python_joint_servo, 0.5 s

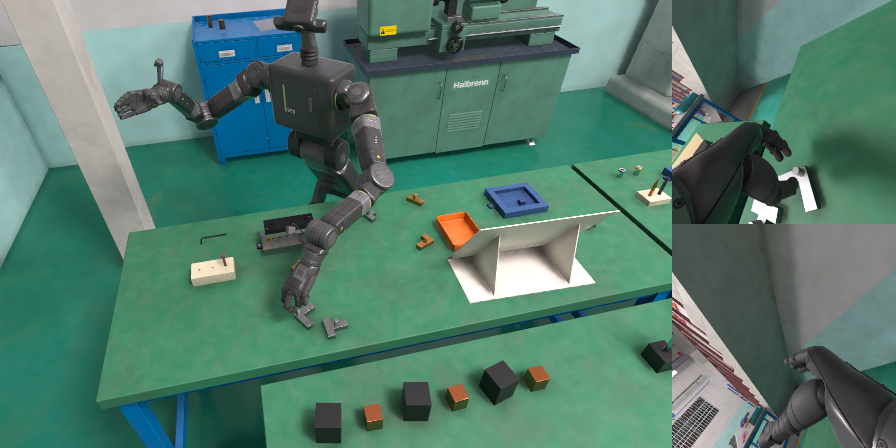R joints 28 49 2 119 -131 36 -78, 522 -280 476, 56 82 14, 81 -57 11, 96, tips 15 -12 123, 21 106 124, 4 106 125, -13 107 122, -28 104 102. L joints 57 37 -40 53 55 -57 -3, 650 383 76, 0 -1 -100, -100 10 0, 30, tips 15 -25 124, 24 -69 125, 6 -70 125, -10 -40 66, -21 -39 60. Torso joints 368. Base. Camera 1280 942 1081, -63 -42 -65, -54 84 -2
right.servo_j([0.486, 0.847, 0.035, 2.073, -2.285, 0.633, -1.358])
right.gripper.move(0.096)
right.move_thumb(0.015, -0.012, 0.123)
right.move_index(0.021, 0.106, 0.124)
right.move_middle(0.004, 0.106, 0.125)
right.move_ring(-0.013, 0.107, 0.122)
right.move_little(-0.028, 0.104, 0.102)
left.servo_j([0.986, 0.648, -0.706, 0.932, 0.957, -0.994, -0.050])
left.gripper.move(0.030)
left.move_thumb(0.015, -0.025, 0.124)
left.move_index(0.024, -0.069, 0.125)
left.move_middle(0.006, -0.070, 0.125)
left.move_ring(-0.010, -0.040, 0.066)
left.move_little(-0.021, -0.039, 0.060)
torso.move(0.368)
base.move(0.000, 0.000, 0.000)

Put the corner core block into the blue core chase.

left.servo_j([0.952, 0.613, -0.706, 0.862, 0.951, -0.917, -0.088])
left.gripper.move(0.015)
left.move_thumb(0.015, -0.032, 0.124)
left.move_index(0.024, -0.059, 0.126)
left.move_middle(0.006, -0.062, 0.125)
left.move_ring(-0.011, -0.040, 0.066)
left.move_little(-0.021, -0.039, 0.059)
